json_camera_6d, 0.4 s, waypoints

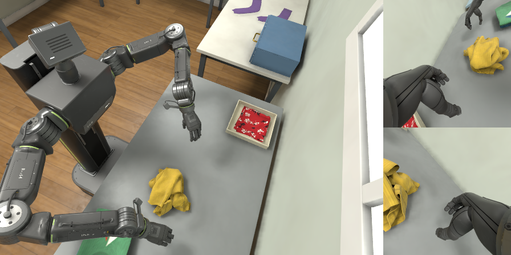R -117 397 826, -5 54 84, 98 19 -6, 43, tips 13 13 104, 18 68 106, 3 69 105, -11 68 102, -23 70 92. L -14 25 970, -10 53 84, -51 -75 42, 60, tips 12 -3 105, 18 -75 106, 3 -75 106, -10 -76 102, -22 -74 92. Base. Camera 1797, 10 -53 -84
{"right": {"position": [-0.117, 0.397, 0.826], "rotation": [0.191, -0.820, 0.539, 0.981, 0.186, -0.064], "gripper": 0.043, "thumb": [0.013, 0.013, 0.104], "index": [0.018, 0.068, 0.106], "middle": [0.003, 0.069, 0.105], "ring": [-0.011, 0.068, 0.102], "little": [-0.023, 0.070, 0.092]}, "left": {"position": [-0.014, 0.025, 0.970], "rotation": [-0.855, 0.389, -0.344, -0.510, -0.753, 0.416], "gripper": 0.060, "thumb": [0.012, -0.003, 0.105], "index": [0.018, -0.075, 0.106], "middle": [0.003, -0.075, 0.106], "ring": [-0.010, -0.076, 0.102], "little": [-0.022, -0.074, 0.092]}, "base": [0.000, 0.000, 0.000]}

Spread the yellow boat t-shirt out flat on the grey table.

{"right": {"position": [-0.111, 0.413, 0.840], "rotation": [0.182, -0.820, 0.543, 0.983, 0.169, -0.075], "gripper": 0.044, "thumb": [0.013, 0.011, 0.104], "index": [0.018, 0.067, 0.106], "middle": [0.003, 0.068, 0.105], "ring": [-0.011, 0.069, 0.102], "little": [-0.023, 0.070, 0.092]}, "left": {"position": [-0.014, 0.025, 0.970], "rotation": [-0.855, 0.388, -0.345, -0.510, -0.753, 0.416], "gripper": 0.060, "thumb": [0.012, -0.003, 0.105], "index": [0.018, -0.076, 0.106], "middle": [0.003, -0.076, 0.106], "ring": [-0.010, -0.076, 0.102], "little": [-0.023, -0.077, 0.091]}, "base": [0.000, 0.000, 0.000]}
